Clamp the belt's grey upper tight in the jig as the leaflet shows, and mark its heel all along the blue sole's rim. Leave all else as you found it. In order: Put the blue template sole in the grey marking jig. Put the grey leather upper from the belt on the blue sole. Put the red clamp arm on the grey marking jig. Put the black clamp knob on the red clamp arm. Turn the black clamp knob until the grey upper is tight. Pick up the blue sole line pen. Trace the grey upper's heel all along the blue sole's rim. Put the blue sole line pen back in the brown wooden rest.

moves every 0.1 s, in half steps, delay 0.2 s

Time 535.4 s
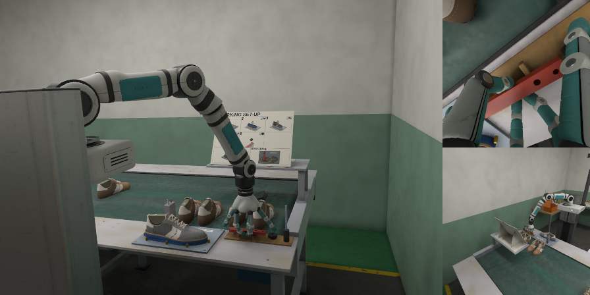C510 R519636559500600500467500406022t500481646i601467639m510516646r490516646l401468640e472492519

Ri499500501
Ri498501501l504501502
R496498498m497490495l505502502
hold
R497496500i497501501
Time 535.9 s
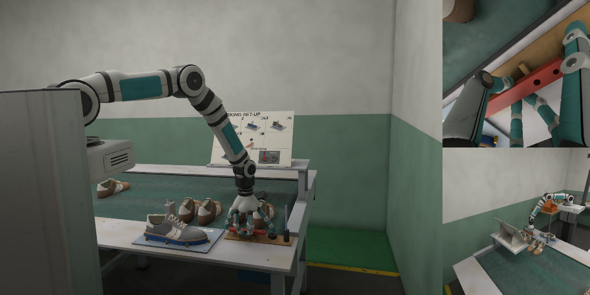C510 R519636559501600500467500406022t500481646i598468641m510516645r490515645l407470643e472492519

Ri496501502
hold
R499492499i495501502
R496466498
R487438501500496500500m497490495r502490495
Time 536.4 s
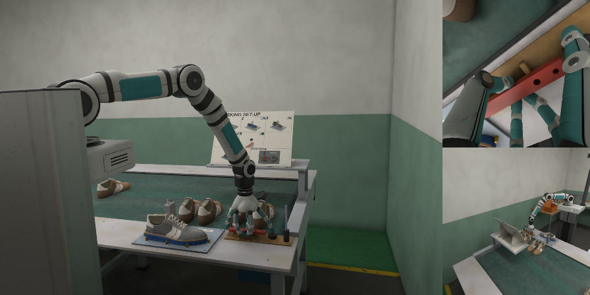C510 R519636559500600500467500406022t500480646i594470643m511515645r490515645l411471645e472492520

R459414508500482500500i498501501
R427406515500464500500
R401416522500446500500
R385432525499434501500
R375448526499430501500
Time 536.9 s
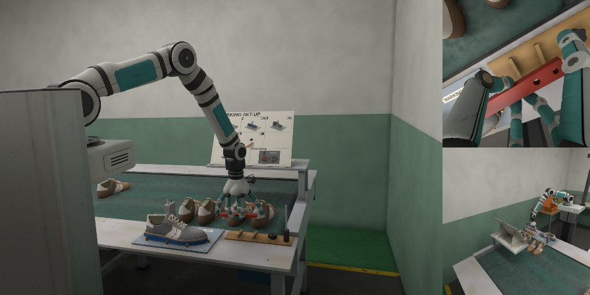C510 R505616562501600500490501400022t500480646i589471645m511515645r489515645l411471645e463470520

R373458526499430501500
R371466527499428501500
R371470527500428503500
R370476529501428501500t500513493m498489495r501490496
R368482527500430500500
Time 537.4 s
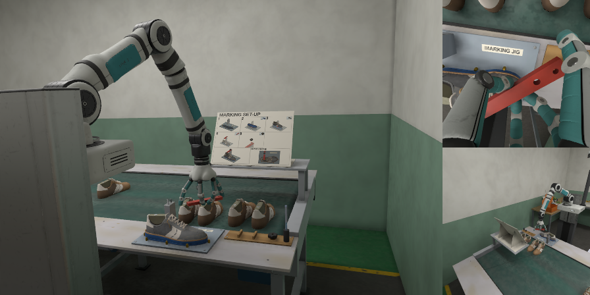C510 R472606570501600500553500415022t500480646i589471645m511515645r489515645l411471645e444455525

R371488527499430501500
R380496525499436501500
R407504519501450501500
R438508512501466501500
R474506504500482503500
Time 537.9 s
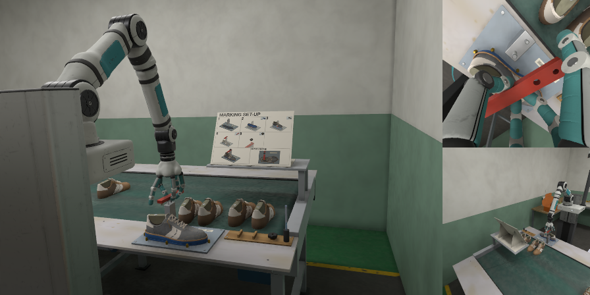C510 R440604577502600500591499459022t500480646i589471645m511515645r489515645l411471645e425451531

R494500500
hold
hold
hold
Rm499489495
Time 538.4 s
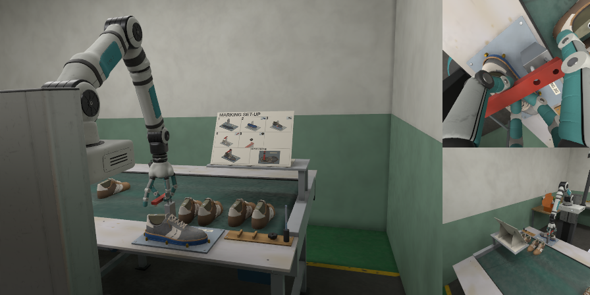C510 R436605578500600500594500467022t500480646i589471645m511515645r489515645l411471645e424452532

R503498497
R503500497
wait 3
R501500499501498501500
R503504500
R503506500500498503500
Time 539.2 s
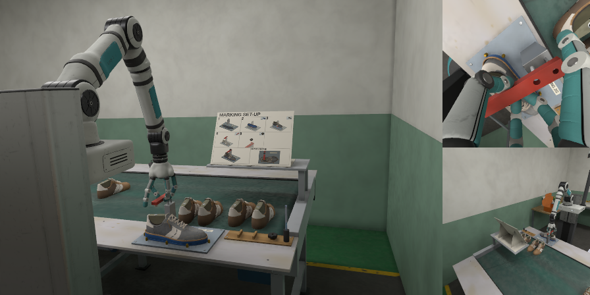C510 R437605578500600500594500466022t500480646i589471645m511515645r489515645l411471645e424452532

R501508499500498503500
R502510496
R502510496
R500508497
R501508499
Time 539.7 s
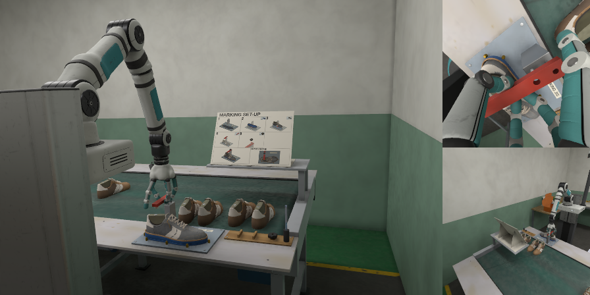C510 R437607578499600500595501468022t500480646i589471645m511515645r489515645l411471645e425454533

R501510499
R501510499
R500508497m500489496r500490496
R500508497
R500510497
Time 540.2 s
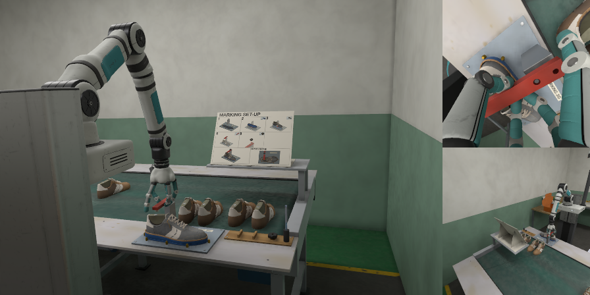C510 R437610578499600500595501468022t500480646i589471645m511515645r489515645l411471645e425456534

R501510499
R502508496
R502504496
hold
hold
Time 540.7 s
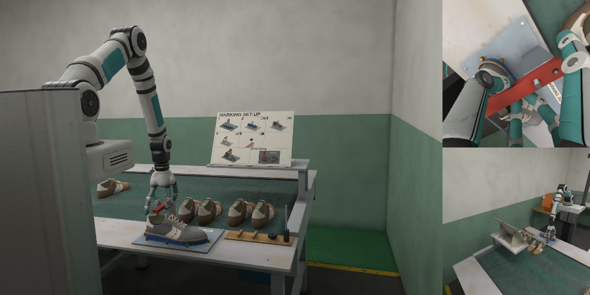C510 R437613578499600501595501468022t500480646i589471645m511515646r489515645l411471645e426459536

R501500499m499489495
Rt500505498m502497499r498498500l501500501
Rt500485505i499500500m516515506r484515506l502500501
Rt500456507i498501501m531540506r471537507l503501501
Rt500438502i497501501m536552501r468546503l503501501
R500498497t500447497m527542497r471545496l502501501
Rt500472495m517527494r482529494
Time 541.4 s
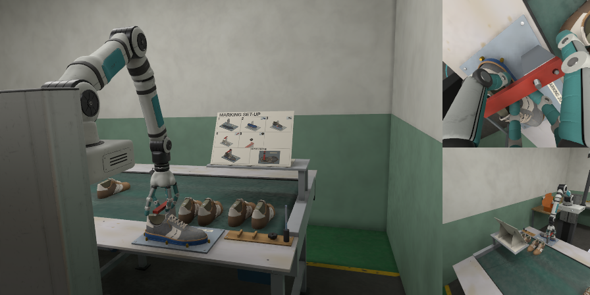C510 R437614578499600501595501468055t500465651i588471645m524527651r476527651l412471646e426459536

Rt500487496r490516495
Rt500493497
hold
Rt500499499i499500500r499500499l501500500
R503480497t500508500i495501500m498497499r502497499l504501500
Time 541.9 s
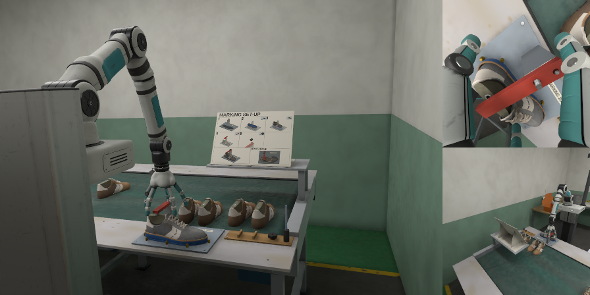C510 R437614578499600501595501468158t500411647i586472646m553572647r448572647l414472646e426459536

R503454497t500511500i492502500m496494499r504494499l507502500
R536446489500494500500t500512500i490503500m494492499r506492500l509503500
R585456477500486500500t500509500i490504500m494492500r506492500l510503500
R615474469499464499500t500507500i490504500m494492500r506492500l510503500
R621488469500436497500t500505500i490504500m494492500r506491500l511503500
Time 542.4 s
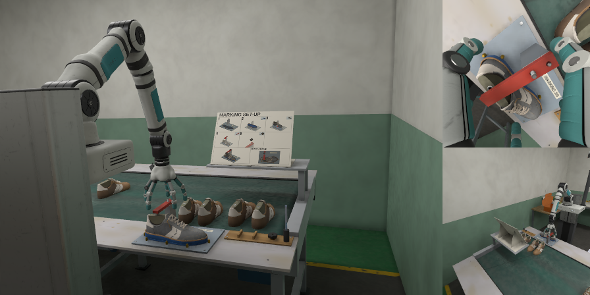C510 R442606577499600501596501471144t500421646i576475646m548565647r452565647l423475647e429452530

R611500470499420496500t500504500i489503500m493491500r507491500l511504500
R603504471496414496500t500505500i489503500m493491500r507491500l511504500
R602508473496412496500t500506500i489503500m493491500r507490500l511504500
R602508473496412496500t500507500i489504500m493490500r507490500l511504500
R600512474496412496500t500508500i489504500m493490500r507490500l511504500
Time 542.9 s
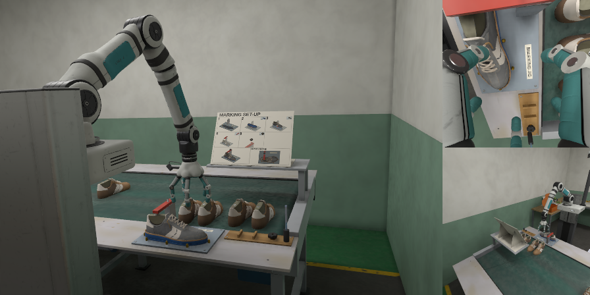C510 R472604569501600499594499534118t500430647i561480646m538553647r462553646l439480647e445455525

R600512474496412496500t500509500i489504500m493490500r507490500l511504500
R599516472494412497500t500509500i489504500m493491500r507490500l511503500
R599516472494412497500t500509500i489504500m493490500r507490500l512503500
R598518474493414498500t500509500i489504500m493490500r507490500l512503500
R598520474493414498500t500510500i489503500m493490500r507490500l512504500
